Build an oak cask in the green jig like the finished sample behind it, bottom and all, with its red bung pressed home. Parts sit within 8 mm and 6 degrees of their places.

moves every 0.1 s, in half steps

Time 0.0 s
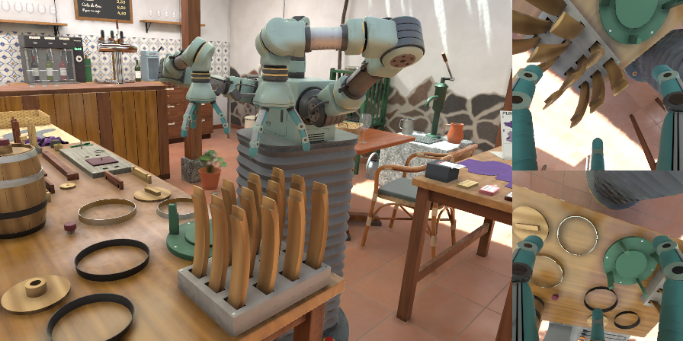C516 R457557560500600500547500412142t500418647i571541647m429541647e423516618 L512549476500600500453500588142t500582647i571459647m429459647e582488481

R501498504 L502496503
B500500502
B501500508
L501498504 B501500516
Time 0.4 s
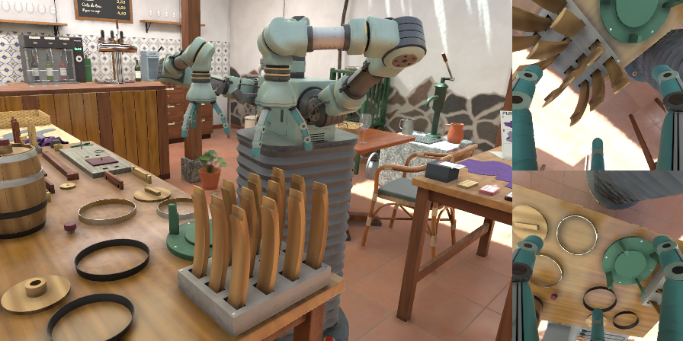C516 R458557558500600500548500412142t500418647i571541647m429541647e423516617 L513548475500600500451500587142t500582647i571459647m429459647e583488481

R501498502 B502499525
B503499533
B504499540
B504499547
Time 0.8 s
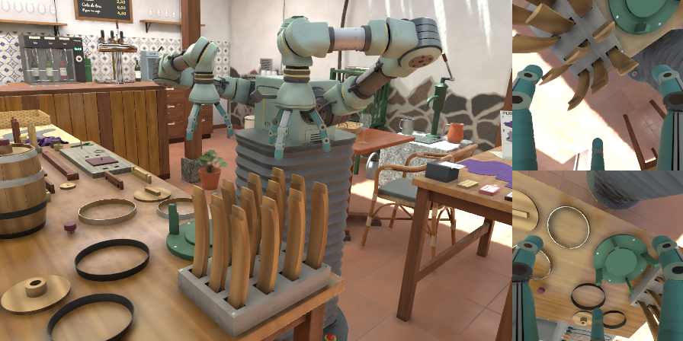C516 R462558550500600500557500418142t500418647i571541647m429541647e421516606 L526549473500600500443500582142t500582647i571459647m429459647e593488485

B504498554
B505498560
L502496504 B506499566
B506499571
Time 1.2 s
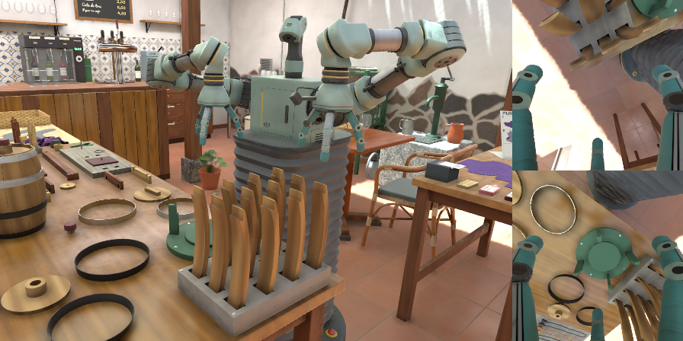C516 R472557536500600500571500430142t500418647i571541647m429541647e421516585 L548548472500600500429500570142t500582647i571459647m429459647e612488496

B506498575
B506498578
B507498581
B507498584
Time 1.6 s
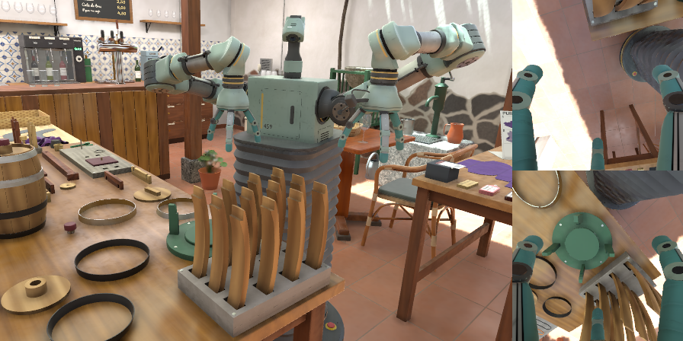C516 R487557521500600500586500448142t500418647i571541647m429541647e427516557 L577549476500600500414500551142t500582647i571459647m429459647e632488514

B507498585
B507498585
B507498584
B507498583
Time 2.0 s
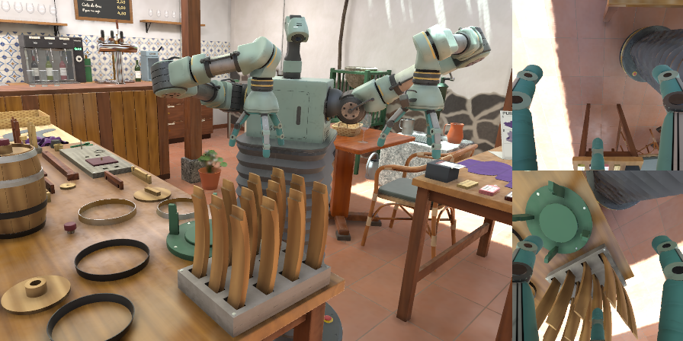C516 R505558510500600500595500468142t500418647i571541647m429541647e440516529 L602549487500600500405500531142t500582647i571459647m429459647e650488539

B507498581
B507498578
B506499574
B506499569
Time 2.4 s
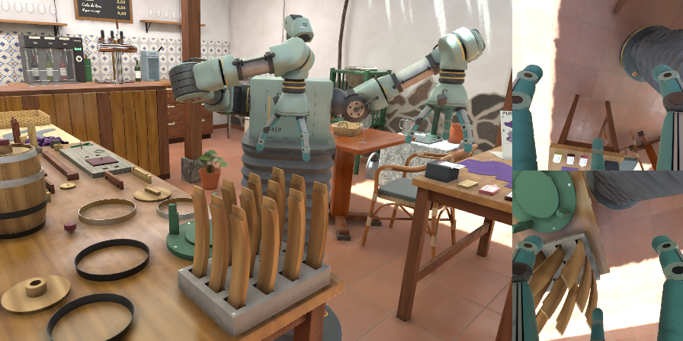C516 R528558503500600500600500494142t500418647i571541647m429541647e457516507 L627549505500600500400500506142t500582647i571459647m429459647e659488565

B505498564
B505498559
B504499553
B504499545
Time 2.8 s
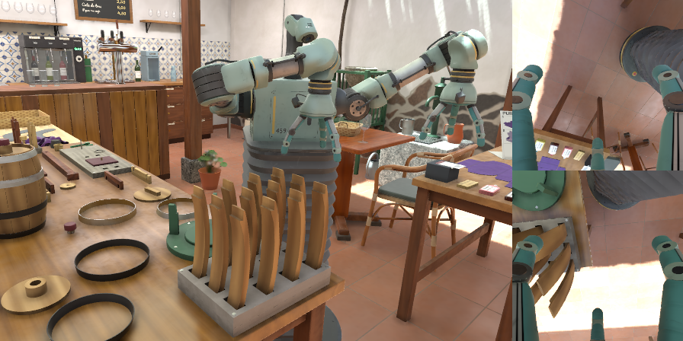C516 R542557502500600500600500509142t500418647i571541647m429541647e474516493 L640549520500600500400500490142t500582647i571459647m429459647e663488587

B503499538
B503499531
B502499523
B501499514
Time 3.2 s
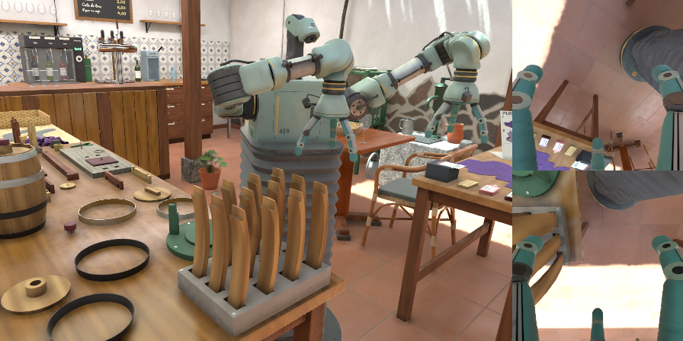C516 R551558502500600500598500519142t500418647i571541647m429541647e484516487 L647549530500600500402500480142t500582647i571459647m429459647e663488598

hold
hold
hold
hold
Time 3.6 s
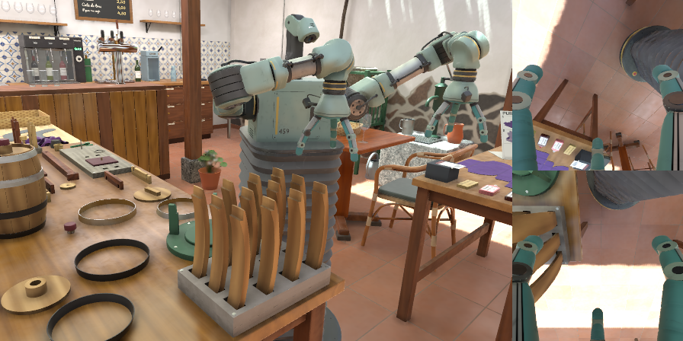C516 R551557502500600500598500520142t500418647i571541647m429541647e485516486 L647548530500600500402500480142t500582647i571459647m429459647e663488599

hold
E495500
E478500
E450500
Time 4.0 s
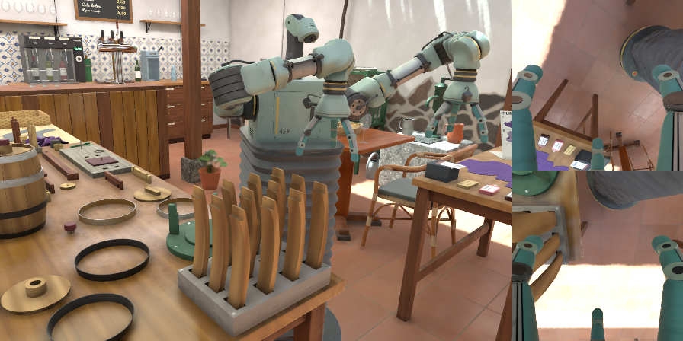C516 R551558502500600500598500520142t500418647i571541647m429541647e485516486 L647549530500600500402500480142t500582647i571459647m429459647e663488599

E418500
E388500
E364500
E348500
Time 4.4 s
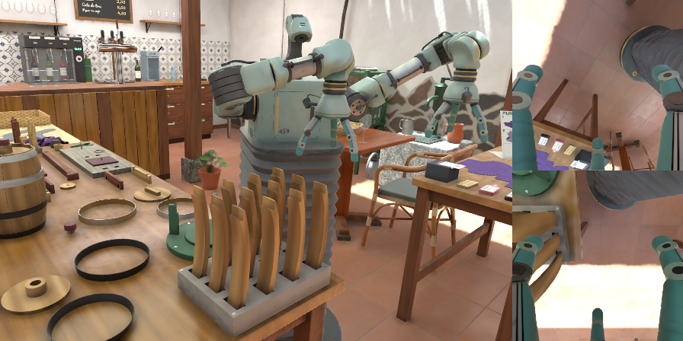C516 R551557502500600500598500520142t500418647i571541647m429541647e485516486 L647549530500600500402500480142t500582647i571459647m429459647e663488599

E340500
E342500
E353500
E373500
